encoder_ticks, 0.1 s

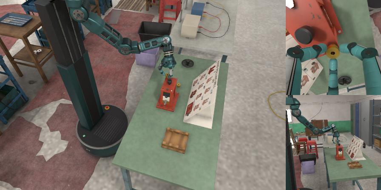R joints -29 37 69 -38 -93 -112, 569 191 211, -1 1 -100, -70 72 1, 30, tips 0 -24 152, 20 11 151, -21 12 152. Torso joints 823. Base. Camera 958 -838 1233, -33 57 -75, 88 48 -2
1717,2467,2837,1614,992,778,30,0,-24,152,20,11,151,-21,12,152,823,0,0,2048

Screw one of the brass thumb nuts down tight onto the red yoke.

1739,2405,2948,1730,1120,494,32,0,-24,152,22,12,152,-21,13,152,823,0,0,2048
